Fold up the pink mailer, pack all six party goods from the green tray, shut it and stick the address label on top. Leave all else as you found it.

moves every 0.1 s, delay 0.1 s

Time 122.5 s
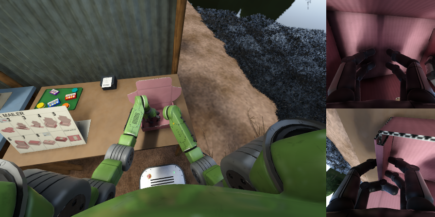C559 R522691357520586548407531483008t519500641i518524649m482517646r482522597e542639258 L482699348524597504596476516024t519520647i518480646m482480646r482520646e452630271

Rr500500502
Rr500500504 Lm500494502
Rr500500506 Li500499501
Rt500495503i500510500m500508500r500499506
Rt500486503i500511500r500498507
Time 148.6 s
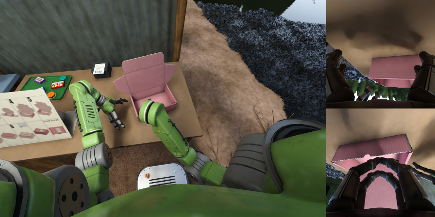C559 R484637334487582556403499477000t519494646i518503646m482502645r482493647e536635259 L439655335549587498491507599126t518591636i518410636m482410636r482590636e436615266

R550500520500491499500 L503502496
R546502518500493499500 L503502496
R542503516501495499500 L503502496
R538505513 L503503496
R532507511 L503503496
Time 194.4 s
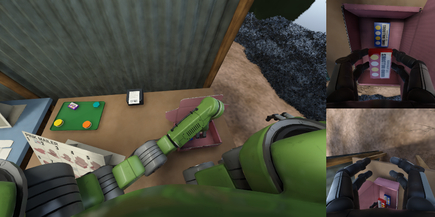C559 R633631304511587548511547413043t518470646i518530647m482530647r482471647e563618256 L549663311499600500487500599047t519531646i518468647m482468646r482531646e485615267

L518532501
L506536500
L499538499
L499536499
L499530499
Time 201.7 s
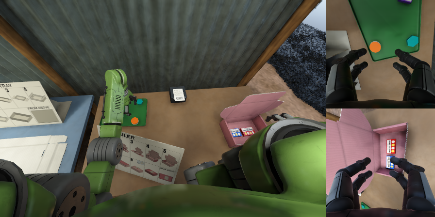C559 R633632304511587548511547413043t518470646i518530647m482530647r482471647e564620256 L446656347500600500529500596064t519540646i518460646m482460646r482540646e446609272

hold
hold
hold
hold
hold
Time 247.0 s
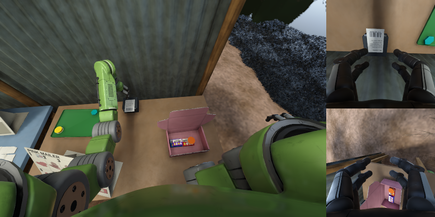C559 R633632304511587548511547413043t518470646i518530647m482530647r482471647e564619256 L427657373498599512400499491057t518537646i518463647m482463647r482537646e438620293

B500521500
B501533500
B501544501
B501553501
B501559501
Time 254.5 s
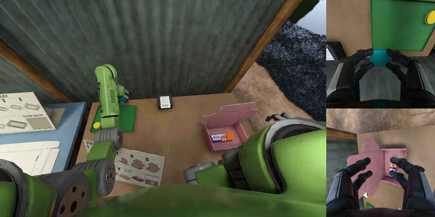C559 R633632304511587548511547413043t518470646i518530647m482530647r482471647e564619256 L430659366498599512400498497027t519520646i518477646m482477646r482520646e440624287

L500498499 B500486500
B500476500
B499466500
B499458500
B499451500
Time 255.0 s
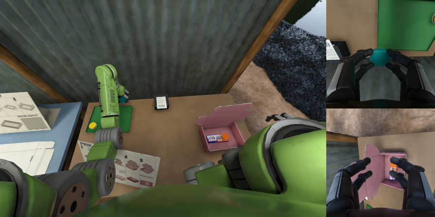C559 R634631304512587548511547413043t518470646i518530647m482530647r482471647e564619256 L431659366499599512400499497027t519520646i518477646m482477646r482520646e440623287

Li501535483m501537481r501465482 B500446501
Li501535483m501537481r501465482 B500442501
Li501535484m501537482r501465482 B499440501
Li501535484m501537482r501465482 B499440500
Li501535484m501537482r501465482 B499441500
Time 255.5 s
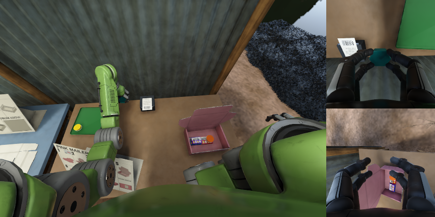C559 R633632304511587548511547413043t518470646i518530647m482530647r482471647e561619255 L430658366498599512400498497027t519520646i518477646m482477646r482520646e437623286

Li501535484m501537482r501465482 B500444500
Li501535484m501537482r501465482 B499449501
Li501535484m501537482r501465482 B500456500
Li501535484m501537482r501465482 B500464500
Li502535484m501537482r501465482 B500473500
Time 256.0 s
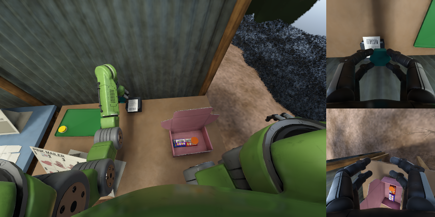C559 R632632304511587548510547413043t518470646i518530647m482530647r482471647e560619255 L429658366498599512400498497027t519520646i518477646m482477646r482520646e436623286

Li502535484m502537482r502465482 B499483501
Li502535483m502537481r502465481
Li502535483m502537481r502465481
Li502535484m502537482r502465482
Li502535484m502537482r502465482
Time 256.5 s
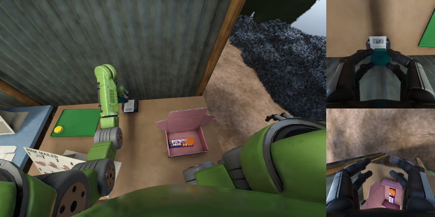C559 R632632304511587548511547413043t518470646i518530647m482530647r482471647e563619256 L429658366498599512400498497027t519520646i518477646m482477646r482520646e439623287

Li502535484m502537482r502465482
Li502535483m502537481r502465481
Li502535483m502537481r502465481
Li502535484m502537482r502465482
Li502535484m502537482r502465482
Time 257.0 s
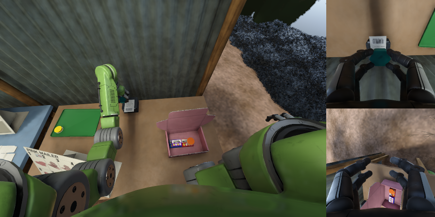C559 R633632304511587548511547413043t518470646i518530647m482530647r482471647e563619256 L429658366498599512400498497027t519520646i518477646m482477646r482520646e439623287

Li502535484m502537482r502465482
Li502535483m502537481r502465481
L510503493i502535483m502537481r502465481
L528510481i502535484m502537482r502465482
L539515468i502535484m502537482r502465482
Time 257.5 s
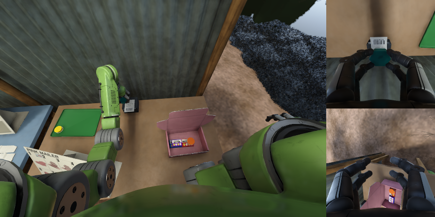C559 R633632304511587548511547413043t518470646i518530647m482530647r482471647e564619256 L433659364498599512400498497027t519520646i518477646m482477646r482520646e441624286

L539515459i502535484m502537482r502465482
L535513455i502535483m502537481r502465481
L532513452i502535483m502537481r502465481
L529512451i502535484m502537482r502465482
L528511450i502535484m502537482r502465482
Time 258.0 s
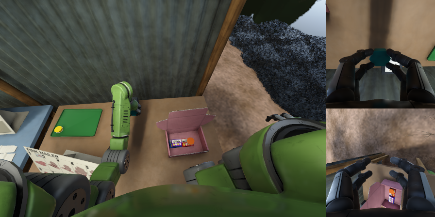C559 R633632304511587548511547413043t518470646i518530647m482530647r482471647e564619256 L451667343498599513400498497027t519520646i518477646m482477646r482520646e447634267

L528511450i502535484m502537482r502465482
L529511450i502535483m502537481r502465481
L529511449i502535483m502537481r502465481
L528511449i502535484m502537482r502465482
L532511453i502535484m502537482r502465482
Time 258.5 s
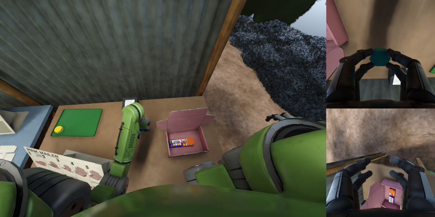C559 R633632304511587548511547413043t518470646i518530647m482530647r482471647e564619256 L466672317498599513400498497027t519520646i518477646m482477646r482520646e447639243

L539511460i502535484m502537482r502465482
L546510472i502535483m502537481r502465481
L552508486i502535483m502537481r502465481
L557506498i502535484m502537482r502465482
L558506503i502535484m502537482r502465482
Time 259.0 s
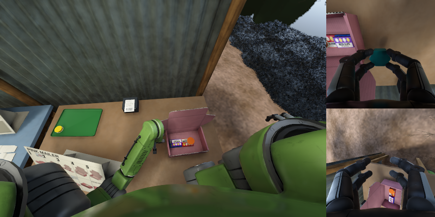C559 R633632304511587548511547413043t518470646i518530647m482530647r482471647e564619257 L489677303497599513400497497027t519520646i518477646m482477646r482520646e445641237

L558505505i502535484m502537482r502465482
L558505506i503535483m502537481r502465481
L558504506i503535483m502537481r502465481
L558504505i503535484m503537482r503465482
L558504505i503535484m503537482r503465482
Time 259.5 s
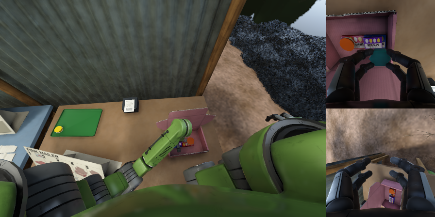C559 R633632304511587548511547413043t518470646i518530647m482530647r482471647e563619256 L518680305497599512400497497027t519520646i518477646m482477646r482520646e460641250

L558505506i503535484m503537482r503465482
L552510505i503535483m503537481r503465481
L541519503i503535483m503537481r503465481
L525529502i503535484m503537482r503465482
L511534501i503535484m503537482r503465482
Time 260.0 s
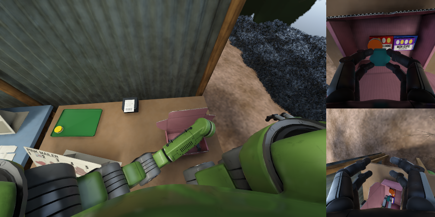C559 R633632304511587548511547413043t518470646i518530647m482530647r482471647e563619256 L543687307497599512400497497027t519520646i518477646m482477646r482520646e479635259

L502532500i503535484m503537482r503465482
L499525499i503535483m503537481r503465481
L499515500i503535483m503537481r503465481
L500507499i503535484m503537482r503465482
Li503535484m503537482r503465482
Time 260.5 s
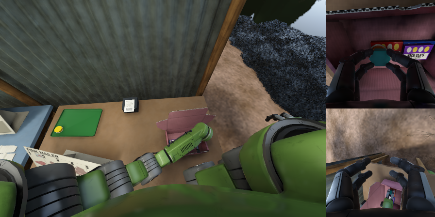C559 R633632304511587548511547413043t518470646i518530647m482530647r482471647e563619256 L545700307498599512400498497027t519520646i518477646m482477646r482521646e481635259

Li503535484m503537481r503465482
Li503535484m503537481r503465482
Li503535484m503537481r503465482
Lt499478491i503533485m503536483r503467483
L498501499t499489496i502517495m502518494r502483494
L498500499t500501500i500501500m500501500r500499500
L498489500i500499500m500499500r500501500
L498472500t500501500i500499500m500499500r500501500
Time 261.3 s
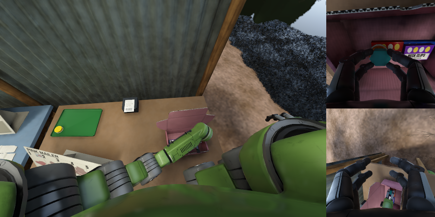C559 R633632304511587548511547413043t518470646i518530647m482530647r482471647e563619256 L545700307498599512400499497030t519522646i518476646m482476647r482522647e480635259

L495458499500502500500t500501500i500498500m500499500r500501500
L487456497500504500500t500502500i500498500m500498500r500502500
L472464496500506501500t499510500i500491500m500491500r500510500
L456476495499510501500t499516500i500487500m500487500r500514500
L446486493499513502500t499511500i500491500m500491500r500511500
